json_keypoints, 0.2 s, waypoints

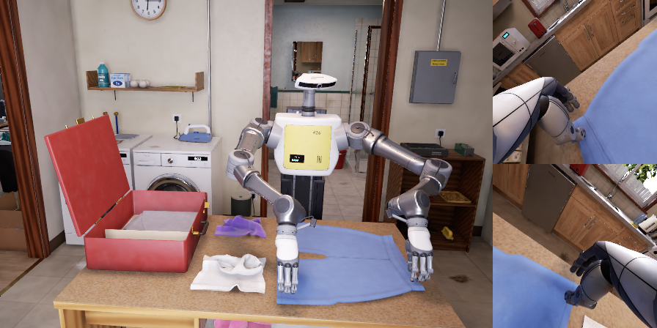R 863 -79 60, -1 0 -100, 100 0 -1, 39, tips 14 23 134, 25 78 135, 7 80 135, -11 81 131. L 749 321 57, -1 0 -100, -100 0 1, 42, tips 14 -21 134, 25 -80 136, 7 -80 135, -11 -80 131. Base. Camera 1921 -125 729, -96 -9 -27, -9 100 1
{"right": {"points": [864.1, -79.1, 179.9, 833.7, -79.2, 60.1, 893.1, -79.2, 59.7], "thumb": [14.1, 23.4, 133.7], "index": [24.6, 78.4, 135.3], "middle": [6.5, 79.7, 135.2], "ring": [-11.1, 80.6, 131.3]}, "left": {"points": [749.4, 321.5, 177.4, 717.7, 321.4, 57.6, 780.0, 321.5, 57.3], "thumb": [13.8, -21.5, 134.4], "index": [25.0, -79.8, 135.6], "middle": [6.6, -80.2, 135.4], "ring": [-11.4, -80.4, 131.4]}, "base": [0.0, 0.0, 0.000]}

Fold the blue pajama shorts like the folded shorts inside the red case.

{"right": {"points": [871.1, -76.3, 165.9, 840.4, -76.2, 45.9, 901.9, -76.8, 45.9], "thumb": [14.1, 21.6, 133.8], "index": [24.6, 79.3, 135.0], "middle": [6.4, 79.1, 134.8], "ring": [-11.1, 81.4, 131.2]}, "left": {"points": [752.4, 321.2, 164.1, 721.5, 321.4, 44.0, 783.9, 321.1, 44.1], "thumb": [13.6, -21.6, 134.3], "index": [25.0, -80.4, 135.6], "middle": [6.7, -80.1, 135.4], "ring": [-11.5, -81.0, 131.4]}, "base": [0.7, 0.1, 0.000]}
